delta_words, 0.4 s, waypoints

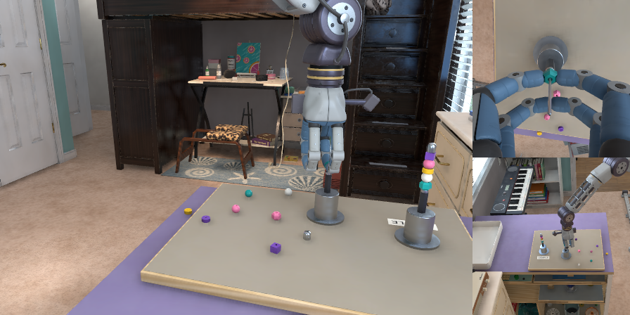R 146 224 632, 0 100 0, -3 0 -100, 10, tips 18 -14 131, 18 13 130, -18 6 130, -18 -6 130. Base. Camera 334, 0 30 95, 100 0 0

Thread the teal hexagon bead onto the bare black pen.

R down 9 tipaway 0 close 10t500505497i500492496m500493496r500507496 B500500500
